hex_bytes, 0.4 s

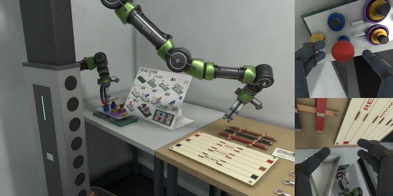R 364 385 1023, -56 83 3, -35 -21 -91, 51, tips 0 -35 145, 12 33 146, -12 33 147. L -241 395 1326, -1 100 2, 41 3 -91, 69, tips 0 44 145, 12 -42 147, -12 -43 146. Base. Camera 500, 0 28 96, 100 1 0

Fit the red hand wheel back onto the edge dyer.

8008008008008008009838008008008008008008008008007F87DF4778008008005D58007E680A800800800800800800800800800
